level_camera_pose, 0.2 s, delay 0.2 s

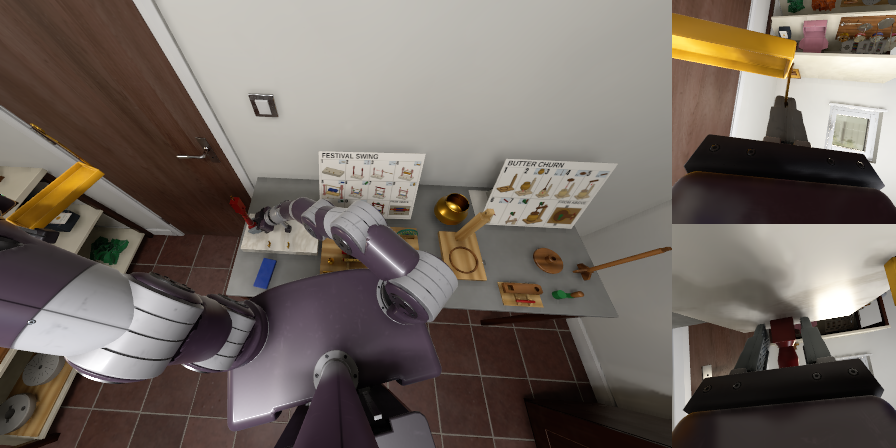R -350 859 434, -76 64 4, -6 0 -100, 44. L -690 383 217, -77 55 33, -39 0 -92, 3. Base. Camera 918, 0 89 46, 100 0 0
R412715358424564504494500400044 L328596304423555533461500408003 B500500500

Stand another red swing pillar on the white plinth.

R417712358 L328596304423555533461501408000
